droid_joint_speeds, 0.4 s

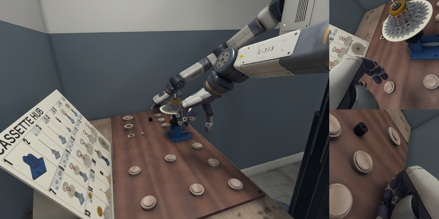R joints 46 36 -72 59 39 -25 12, 668 -299 828, 15 -21 -96, 90 43 5, 3, tips 18 33 106, 19 57 108, 6 44 72, -10 40 64, -22 39 58. L joints 51 59 -83 121 30 -51 52, 462 178 963, 0 0 -100, -91 42 0, 61, tips 15 -8 124, 24 -85 125, 6 -85 125, -10 -40 66, -21 -39 60. Torso joints 855. Base. Camera 488 693 1210, 13 -93 -34, -99 -13 -5

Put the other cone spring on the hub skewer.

[0.00, 0.02, 0.01, 0.05, -0.01, -0.03, 0.01, 0.99, 0.000, 0.000, 0.000, 0.000, 0.000, 0.000, 0.000, 0.000, 0.000, 0.000, 0.000, 0.000, 0.000, 0.000, 0.000, 0.00, 0.00, 0.00, 0.00, 0.00, 0.00, 0.00, 0.36, 0.000, 0.000, 0.000, 0.000, 0.000, 0.000, 0.000, 0.000, 0.000, 0.000, 0.000, 0.000, 0.000, 0.000, 0.000, 0.000, 0.000, 0.000, 0.000]
